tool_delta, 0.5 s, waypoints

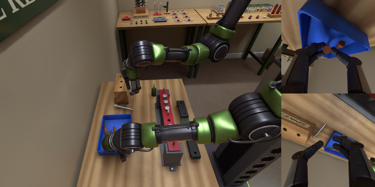R -64 502 551, -9 100 -2, 55 4 -83, 23, tips 0 -21 145, 12 19 147, -12 19 146. L -138 625 366, -15 78 61, -90 14 -40, 11, tips 0 14 144, 12 -15 146, -12 -14 144. Base. Camera 684, -2 69 72, 100 3 0

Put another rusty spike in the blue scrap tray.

R499469583507493572501t500500500i500501500m500500500 L503501502500501500489t500481491i500518492m500515495 B500500500
